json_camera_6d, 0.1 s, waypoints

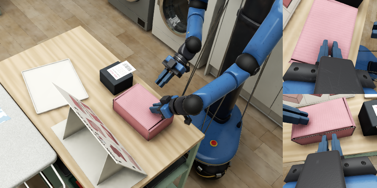R 82 -49 1498, -66 75 5, -66 -60 45, 13. L 56 60 1423, -60 9 80, 63 -57 53, 13. Base. Camera 2072, 7 -65 -76
{"right": {"position": [0.082, -0.049, 1.498], "rotation": [-0.366, -0.265, -0.892, -0.660, -0.602, 0.449], "gripper": 0.013}, "left": {"position": [0.056, 0.060, 1.423], "rotation": [-0.500, -0.817, -0.287, 0.625, -0.570, 0.533], "gripper": 0.013}, "base": [0.000, 0.000, 0.000]}

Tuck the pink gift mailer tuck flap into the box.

{"right": {"position": [0.090, -0.058, 1.498], "rotation": [-0.356, -0.276, -0.893, -0.657, -0.605, 0.449], "gripper": 0.013}, "left": {"position": [0.064, 0.058, 1.437], "rotation": [-0.500, -0.815, -0.292, 0.615, -0.572, 0.543], "gripper": 0.013}, "base": [0.000, 0.000, -0.001]}
